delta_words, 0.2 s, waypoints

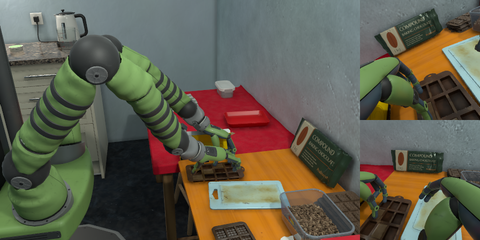R 89 631 1026, 6 86 50, 100 -9 3, 118, tips 15 -28 141, 23 110 144, 6 110 144. L 133 687 1174, 10 98 -17, -99 8 -9, 23, tips 15 -13 146, 15 -70 144, 6 -33 83. Camera 718, -2 40 92, 100 4 0

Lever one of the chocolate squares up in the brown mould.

R right 0i500500500 L left 21 up 8 near 15 tipaway 4 tipleft 2 open 18t498517496i500492500m500499499
